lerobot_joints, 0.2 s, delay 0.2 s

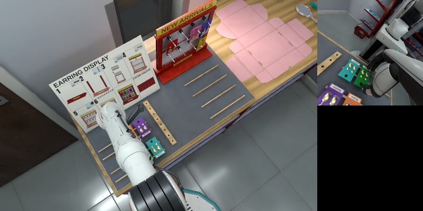R joints 3 36 99 -32 98 148, 489 -48 51, 1 0 -100, -100 -1 -1, 64, tips 20 23 177, 34 106 178, 9 110 178, -15 60 79, -31 59 72. Torso joints 573. Base. Camera 309 -17 1096, 30 -20 -93, -56 -83 0
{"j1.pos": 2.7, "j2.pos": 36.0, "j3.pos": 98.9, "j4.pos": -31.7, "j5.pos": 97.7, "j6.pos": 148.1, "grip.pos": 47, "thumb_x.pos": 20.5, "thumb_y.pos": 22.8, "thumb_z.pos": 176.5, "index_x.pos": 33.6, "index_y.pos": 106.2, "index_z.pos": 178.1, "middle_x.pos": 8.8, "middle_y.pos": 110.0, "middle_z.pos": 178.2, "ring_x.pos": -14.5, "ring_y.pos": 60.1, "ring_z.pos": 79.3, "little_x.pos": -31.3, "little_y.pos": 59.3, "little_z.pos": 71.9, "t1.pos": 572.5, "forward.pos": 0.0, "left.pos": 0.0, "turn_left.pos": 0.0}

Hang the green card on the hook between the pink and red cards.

{"j1.pos": 8.7, "j2.pos": 24.3, "j3.pos": 104.5, "j4.pos": -29.3, "j5.pos": 87.7, "j6.pos": 147.0, "grip.pos": 36, "thumb_x.pos": 22.1, "thumb_y.pos": 38.4, "thumb_z.pos": 174.7, "index_x.pos": 32.7, "index_y.pos": 99.3, "index_z.pos": 177.1, "middle_x.pos": 8.8, "middle_y.pos": 101.8, "middle_z.pos": 176.4, "ring_x.pos": -14.8, "ring_y.pos": 60.5, "ring_z.pos": 79.1, "little_x.pos": -30.4, "little_y.pos": 58.6, "little_z.pos": 72.3, "t1.pos": 572.6, "forward.pos": 0.0, "left.pos": -0.2, "turn_left.pos": 0.0}
